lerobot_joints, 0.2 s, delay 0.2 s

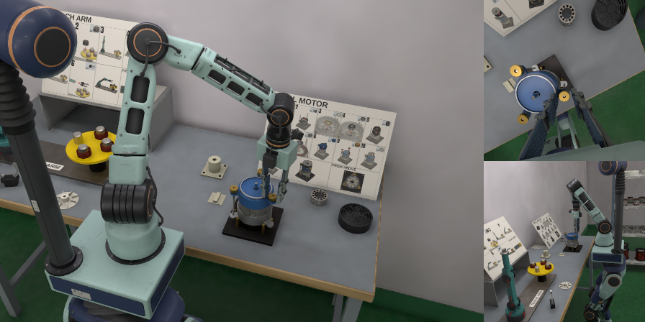R joints -15 34 -78 117 39 61 -67, 309 -291 175, 1 0 -100, -25 -97 0, 34. Torso joints 384. Base. Camera -639 -455 1057, 75 21 -63, 29 -96 3
{"j1.pos": -15.1, "j2.pos": 34.3, "j3.pos": -77.7, "j4.pos": 117.5, "j5.pos": 39.4, "j6.pos": 60.6, "j7.pos": -67.3, "grip.pos": 24, "t1.pos": 384.4, "forward.pos": 0.0, "left.pos": 0.0, "turn_left.pos": 0.0}

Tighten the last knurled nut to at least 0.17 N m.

{"j1.pos": -10.9, "j2.pos": 26.8, "j3.pos": -68.8, "j4.pos": 117.6, "j5.pos": 30.5, "j6.pos": 55.8, "j7.pos": -98.0, "grip.pos": 24, "t1.pos": 384.9, "forward.pos": -0.2, "left.pos": 0.1, "turn_left.pos": 0.0}
